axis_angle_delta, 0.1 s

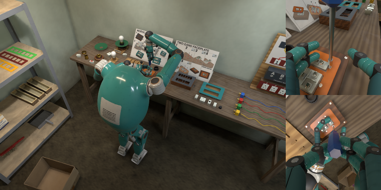R 437 41 1052, 1 -2 -100, -56 -83 1, 13, tips 0 -14 146, 12 18 146, -12 12 146. L 440 29 896, 40 -85 -34, -91 -42 -1, 50, tips 0 35 145, 12 -33 147, -12 -33 147. Base. Camera -872 -680 2171, 58 35 -73, 51 -86 0

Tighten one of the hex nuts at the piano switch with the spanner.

right position: 0.0 0.0 -0.6; rotation: 0.27 -0.44 -0.86 0.1; gripper: 0.1; thumb: 0.0 1.2 -0.5; index: 0.0 -1.4 -0.5; middle: 0.0 -0.7 -0.3
left position: 0.0 0.0 -0.2; rotation: -0.03 0.55 0.83 0.2; thumb: 0.0 0.0 0.0; index: 0.0 0.0 0.0; middle: 0.0 0.0 0.0
